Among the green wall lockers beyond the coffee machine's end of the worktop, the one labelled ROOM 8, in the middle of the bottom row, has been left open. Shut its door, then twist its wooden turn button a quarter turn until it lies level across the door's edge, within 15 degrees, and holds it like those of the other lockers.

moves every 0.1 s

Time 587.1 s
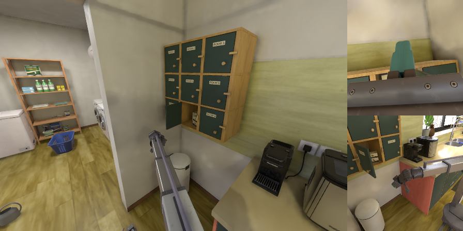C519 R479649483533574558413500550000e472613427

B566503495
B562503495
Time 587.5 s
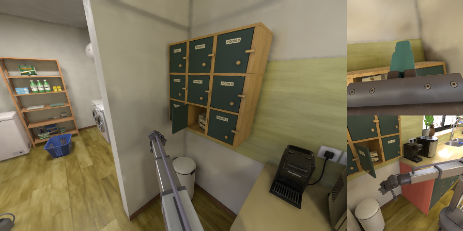C519 R479649483533574558413500550000e472613428

B550503496
B544503496
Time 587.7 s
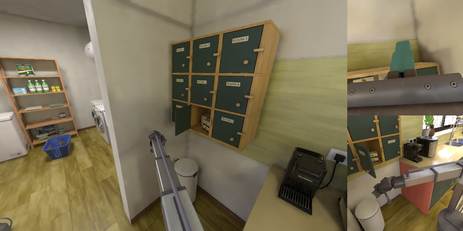C520 R479650482533574558413500550000e472613428

B537503496
B531502497
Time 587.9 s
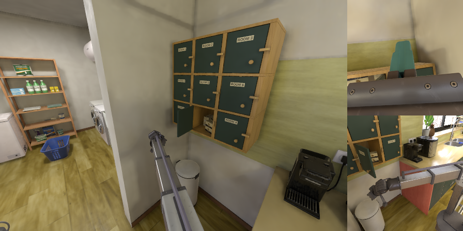C519 R479649483533574558413500550000e471613429

B523502498
B516502499
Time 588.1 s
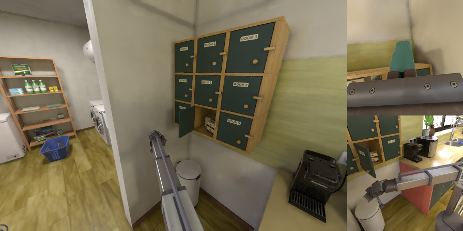C520 R479650482533574558413500550000e470613430

B508500499
hold
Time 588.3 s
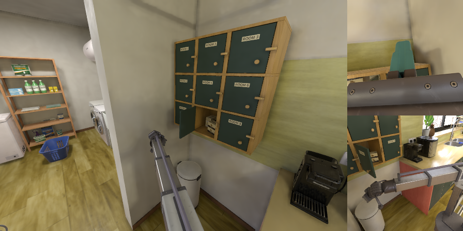C520 R479649483533574558413500550000e470613430

hold
hold
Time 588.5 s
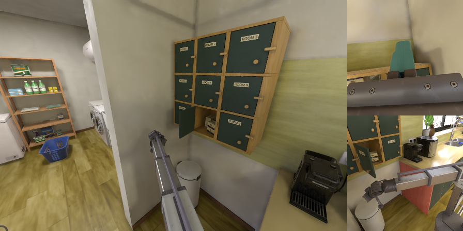C519 R479649483533574558413500550000e470613431

hold
hold
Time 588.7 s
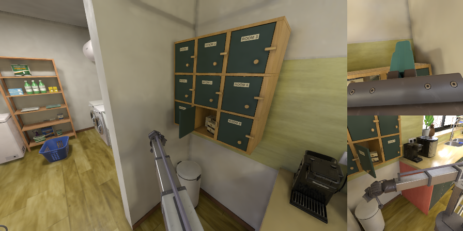C520 R479649483533574558413500550000e470613430

hold
hold
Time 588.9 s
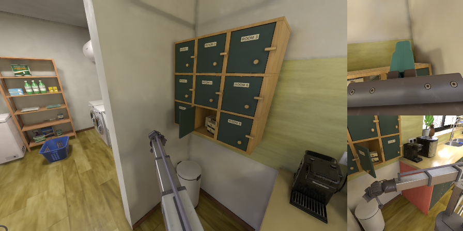C519 R479649483533574558413500550000e470613430

hold
hold
R500495500e500495500
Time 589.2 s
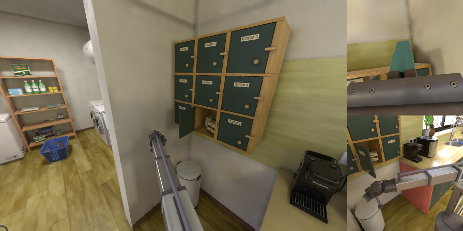C519 R479649483533574558413500550000e470613430

R500486500e500486500
R500478500e500479500
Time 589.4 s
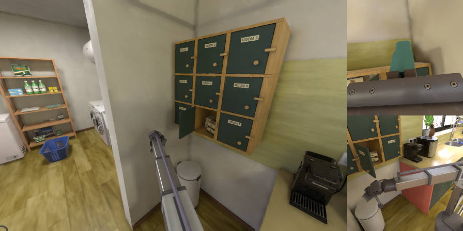C520 R479649483533574558413500550000e470613430

R500475500e500476499
R500477500e500477500
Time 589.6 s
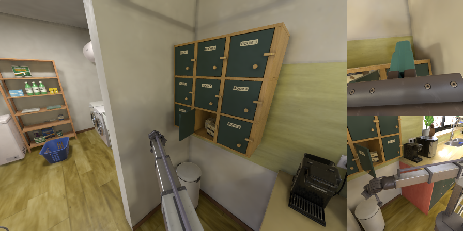C519 R479649483533574558413500550000e470613430

R500483500e500483500
R500491500e500491500
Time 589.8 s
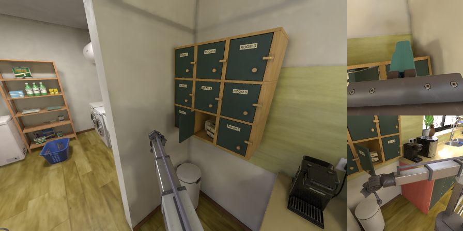C519 R479649483533574558413500550000e470613430

R500498500
hold
hold
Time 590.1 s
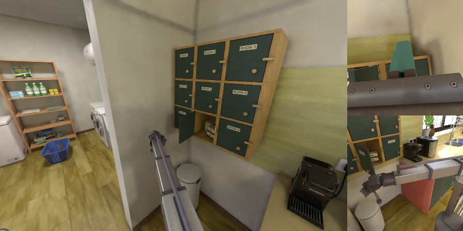C519 R479649483533574558413500550000e470613430

hold
R504495503504502498500
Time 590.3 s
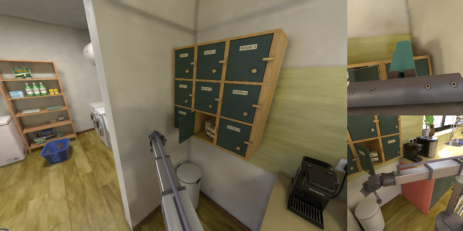C519 R479649483534574558413500550000e470613430

R509489507508505495500
R513483510512507492500
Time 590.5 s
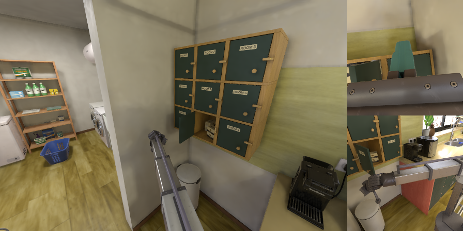C519 R482646485539568562416500554000e470613430

R516479511514509491500
R517476511515510490500
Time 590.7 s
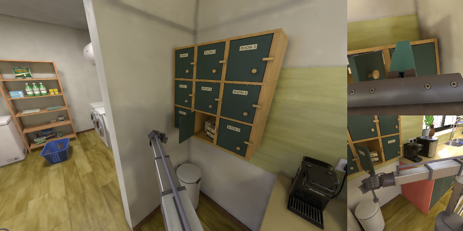C519 R485642487548559565419500559000e469613431

R518475510514510489500
R519474509514510488500
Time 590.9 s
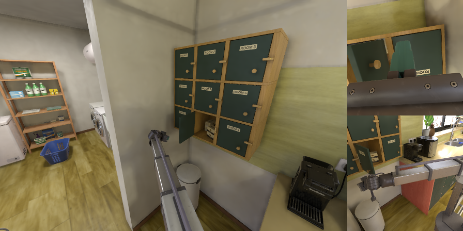C519 R489637489557549567424500565000e469613432

R519473508513510488500
R520473507513510488500
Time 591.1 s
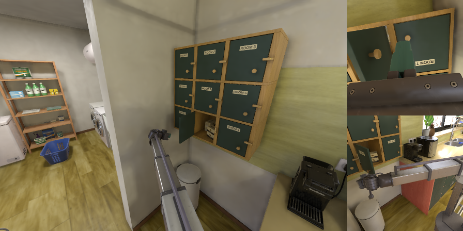C519 R492633490563540566427500569000e469613434

R521472505512511487500
R522472503511512487500
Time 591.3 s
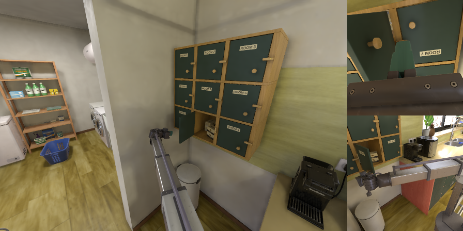C519 R497626491573526563434500575000e469613436

R523473502511513487500
R526474499510513487500
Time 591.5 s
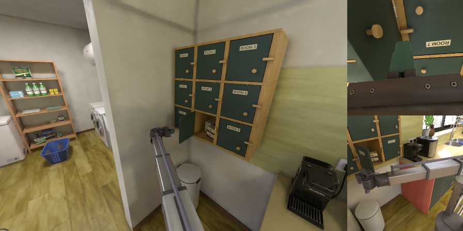C519 R501622491578518559439500580000e470613438

R529475495508514488500
R532480489506515490500
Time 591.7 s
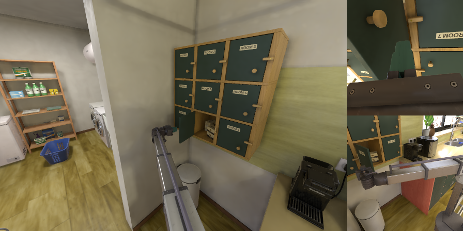C519 R508616490586506550450500586000e472613441

R532486485504514493500
R529493483502509496500
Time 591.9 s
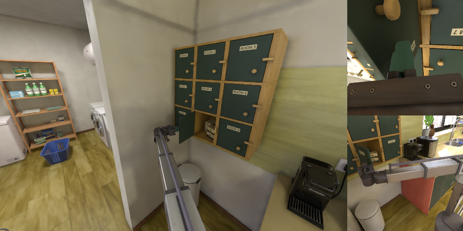C519 R515614487591501542458500591000e475613442

R525497482
R524499480500499499500
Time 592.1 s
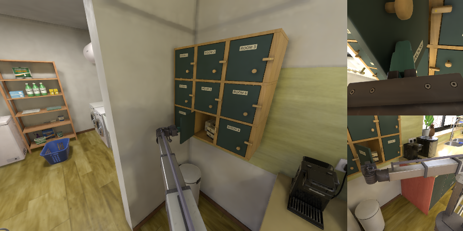C519 R520613483591501541459500591000e480613439

R527500479500495500500
R531500480500493500500
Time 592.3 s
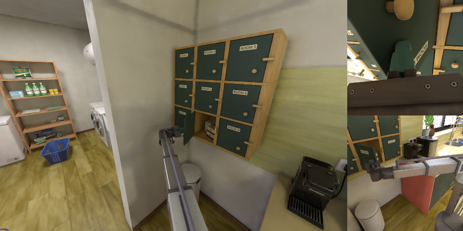C519 R526614479589501545455500589000e485613434

R534500481501493500500
R537500484500493500500
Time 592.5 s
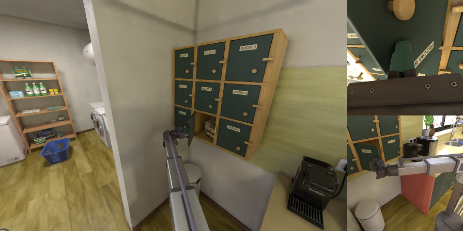C519 R533613475587500550450500587000e492613427

R539501488500493500500
R541501492500493500500
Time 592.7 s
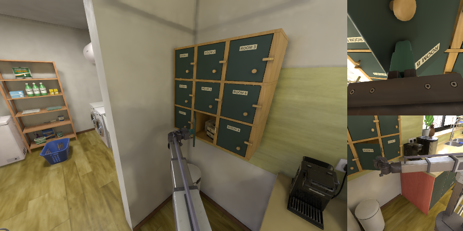C519 R539613473585501553447500585000e501613422

R541500495500493500500
R541500499500493499500
